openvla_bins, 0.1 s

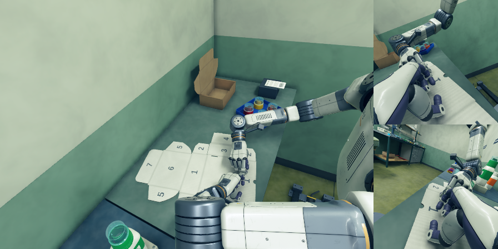R 260 208 915, 27 95 17, -39 26 -88, 14, tips 17 26 106, 18 67 107, 6 43 75, -10 40 66, -21 39 60. L 224 263 854, 57 50 65, -36 87 -34, 13, tips 18 -28 106, 17 -67 108, 6 -44 74, -10 -40 66, -21 -39 59. Base. Camera 1564, -9 -76 -64

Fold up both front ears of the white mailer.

127 131 125 128 132 132 36 128 128 128 128 128 128 128 128 128 128 128 128 128 128 128 125 130 126 129 131 131 47 128 128 128 128 128 128 128 128 128 128 128 128 128 128 128 128 128 128
